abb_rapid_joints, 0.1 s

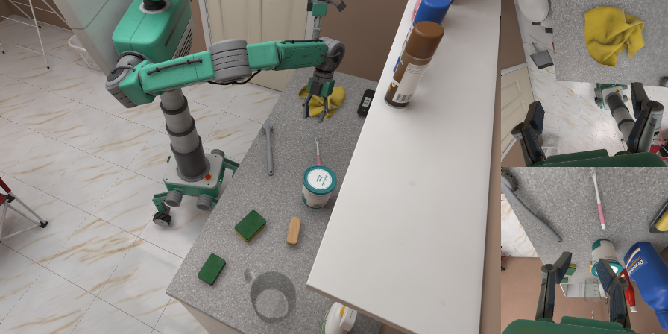R joints 115 6 49 64 -64 -92 -22, 609 -203 209, -8 -42 -90, 91 -40 11, 42. L joints 139 -5 5 78 1 -61 6, 594 220 257, 0 0 -100, 0 -100 0, 116. Torso joints 415. Base. Camera 543 -991 1029, -11 56 -82, 99 16 -3
T_ROB_R: MoveAbsJ [115.4,6.4,48.6,63.6,-64.0,-91.9,-22.0], vmax, fine, tool0;
T_ROB_R: g_MoveTo 41.5;
T_ROB_L: MoveAbsJ [139.5,-5.1,4.5,77.9,0.9,-61.1,6.3], vmax, fine, tool0;
T_ROB_L: g_MoveTo 116.0;
Set_torso [415.0];
Set_base [0.0,0.0,0.0];

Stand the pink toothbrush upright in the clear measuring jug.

T_ROB_R: MoveAbsJ [110.2,2.8,46.9,59.5,-68.5,-89.8,-30.5], vmax, fine, tool0;
T_ROB_L: MoveAbsJ [139.5,-5.1,4.5,78.0,0.9,-61.1,6.3], vmax, fine, tool0;
Set_base [0.0,-0.1,0.0];
